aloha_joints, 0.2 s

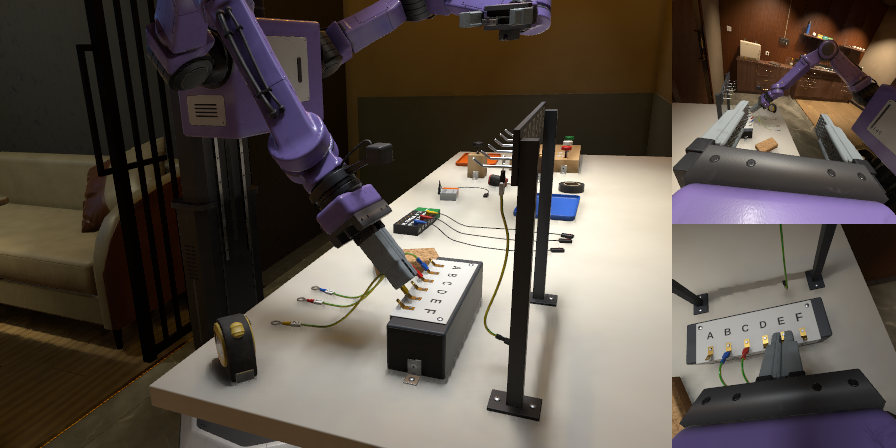R joints 130 31 -7 93 118 -11 31, 626 -435 92, 66 1 -75, 7 -100 5, 4. L joints 127 34 39 73 64 -94 105, 569 96 422, -17 -98 -7, -99 17 3, 94. Torso joints 760. Camera 899 -1020 354, -51 81 -29, 85 52 -4
[2.210, 0.595, 0.687, 1.281, 1.125, -1.637, 1.841, 1.00, 2.270, 0.545, -0.118, 1.623, 2.064, -0.186, 0.539, 0.05, 0.760]

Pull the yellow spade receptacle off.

[2.214, 0.599, 0.687, 1.285, 1.124, -1.637, 1.842, 1.00, 2.223, 1.035, 0.304, 1.575, 1.867, 0.236, 0.038, 0.00, 0.759]
